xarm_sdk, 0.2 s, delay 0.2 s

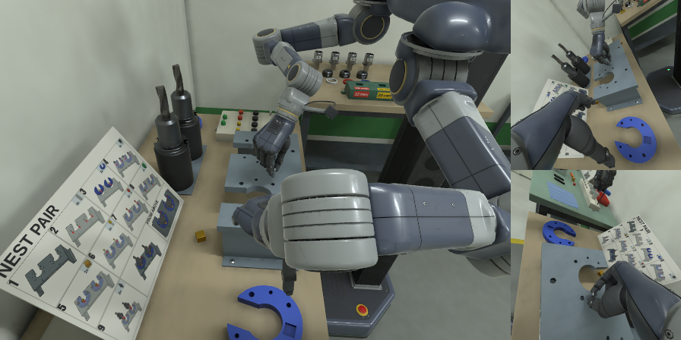R 343 160 181, 0 -1 -100, 64 77 -1, 0, tips 15 35 124, 16 56 125, 6 45 64, -10 41 58, -22 41 52. L 351 481 285, 0 0 -100, -34 94 0, 96, tips 15 12 123, 21 -106 124, 4 -106 125, -13 -107 122, -28 -104 102. Base. Camera 379 738 656, 1 -77 -64, -100 -5 3
right.set_servo_cartesian([343.1, 160.1, 181.0, -179.5, 0.1, 140.3])
right.set_gripper_position(1)
right.move_thumb(15.3, 35.1, 124.1)
right.move_index(16.4, 55.7, 125.3)
right.move_middle(6.1, 44.8, 64.1)
right.move_ring(-10.4, 41.5, 58.0)
right.move_little(-21.6, 41.2, 52.3)
left.set_servo_cartesian([351.1, 481.5, 284.7, -179.9, -0.2, -159.9])
left.set_gripper_position(850)
left.move_thumb(15.1, 12.0, 123.1)
left.move_index(21.1, -105.7, 124.2)
left.move_middle(4.0, -106.2, 125.3)
left.move_ring(-12.5, -106.9, 121.5)
left.move_little(-28.1, -104.4, 102.2)
base.move(0.0, 0.0, 0.0)

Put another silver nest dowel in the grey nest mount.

right.set_servo_cartesian([341.7, 163.5, 170.4, -179.9, 0.1, 140.3])
right.set_gripper_position(0)
right.move_thumb(15.8, 40.6, 122.7)
right.move_index(16.8, 49.8, 123.1)
right.move_middle(6.0, 44.7, 63.9)
right.move_ring(-10.6, 41.6, 57.8)
right.move_little(-21.0, 40.4, 53.0)
left.set_servo_cartesian([351.2, 480.5, 284.7, -179.9, -0.2, -159.9])
base.move(0.1, 0.1, 0.0)
